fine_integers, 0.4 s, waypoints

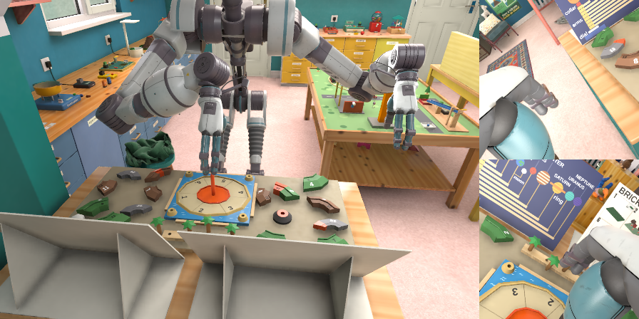R 657 18 182, -1 1 -100, 100 0 -1, 119, tips 21 -14 152, 30 130 154, 6 130 155. L 464 576 189, -1 0 -100, -100 0 1, 119, tips 21 14 152, 30 -130 154, 6 -130 154. Base. Camera 1430 183 648, -85 -10 -52, -12 99 0
65674,1782,18151,-22124,-22125,51,11900,2132,-1357,15191,2992,12960,15360,576,13028,15451,46419,57650,18919,22150,-22170,-97,11900,2138,1354,15193,2989,-12961,15359,576,-13012,15448,0,0,0

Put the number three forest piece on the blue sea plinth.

65748,1828,17050,-22197,-22199,-54,11900,2124,-1353,15192,2996,12954,15362,572,13022,15453,46502,57715,17580,22221,-22235,-57,11900,2138,1349,15195,2989,-12957,15361,574,-13008,15449,6,-14,1
